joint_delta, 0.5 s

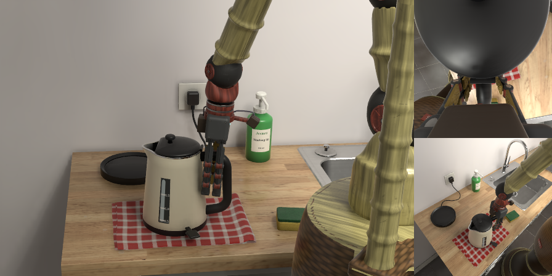R joints 12 11 43 99 8 24 -51, 507 -87 1028, 5 4 -100, 53 -85 -1, 52. Torso joints 409. Camera -362 1112 1746, 55 -74 -38, -80 -60 2

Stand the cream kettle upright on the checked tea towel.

R505433460532482574515523
